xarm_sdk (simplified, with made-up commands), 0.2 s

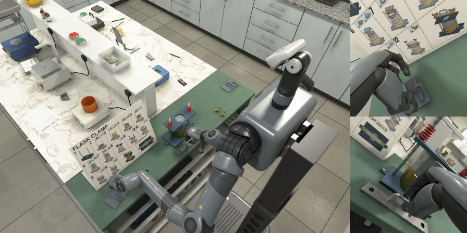R 403 67 944, 26 0 -97, 96 3 26, 1, tips 17 37 123, 24 55 125, 6 55 125, -13 40 62. L 446 512 944, 0 0 -100, -98 -21 0, 17, tips 17 -23 107, 26 -70 109, 6 -44 75, -13 -40 67. Base. Camera -144 700 2180, 46 -44 -78, -69 -72 0
right.set_servo_cartesian([402.9, 67.0, 944.1, 164.9, 0.4, 91.6])
right.set_gripper_position(11)
right.move_thumb(16.6, 37.1, 123.3)
right.move_index(24.2, 55.0, 124.5)
right.move_middle(5.6, 54.6, 124.7)
right.move_ring(-13.2, 40.2, 62.2)
left.set_servo_cartesian([446.2, 511.6, 943.9, 179.9, -0.1, -77.6])
left.set_gripper_position(153)
left.move_thumb(17.4, -23.0, 107.3)
left.move_index(26.1, -70.0, 108.7)
left.move_middle(5.6, -43.5, 74.9)
left.move_ring(-13.1, -40.3, 66.7)
base.move(0.0, 0.0, 0.0)

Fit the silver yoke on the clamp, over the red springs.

right.set_servo_cartesian([402.8, 67.4, 945.7, 164.8, 0.4, 91.6])
right.set_gripper_position(0)
right.move_thumb(18.7, 55.1, 116.8)
right.move_index(23.2, 45.0, 120.5)
right.move_middle(5.6, 45.4, 120.3)
right.move_ring(-13.2, 40.2, 59.2)
left.set_servo_cartesian([446.0, 511.7, 943.9, 179.9, -0.1, -77.6])
left.set_gripper_position(154)
left.move_thumb(17.4, -22.8, 107.4)
left.move_index(25.9, -69.3, 108.6)
left.move_middle(5.6, -43.5, 74.7)
left.move_ring(-13.1, -40.3, 66.3)
